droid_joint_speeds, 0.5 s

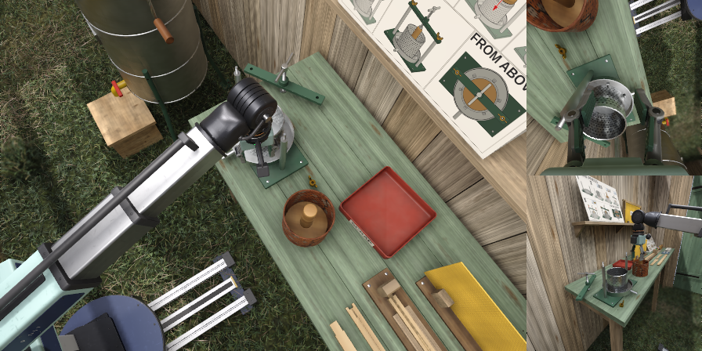R joints -9 103 140 158 0 -103 -63, 781 113 195, 0 0 -100, -95 31 0, 58. Torso joints 583. Base. Camera 617 -218 1003, 17 32 -93, 86 -52 -2

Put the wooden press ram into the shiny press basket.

[0.29, -0.03, 0.021, 0.020, 0.00, 0.03, 0.25, 0.40, 0.000, 0.000, 0.000, 0.000]
